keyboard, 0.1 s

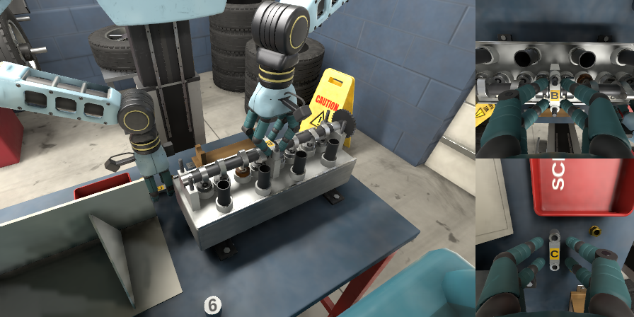R -195 487 440, 0 100 1, -49 -1 87, 32, tips 19 -24 131, 19 24 131, -19 24 131, -19 -24 131. L 65 337 429, 0 100 -1, -88 0 -47, 17, tips 19 16 130, 19 -17 131, -19 -17 131, -19 17 131. Base. Camera 509, 0 66 75, 100 0 0

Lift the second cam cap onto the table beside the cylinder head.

L> z8 thumb 0 -2 0 index 0 1 0 middle 0 1 0
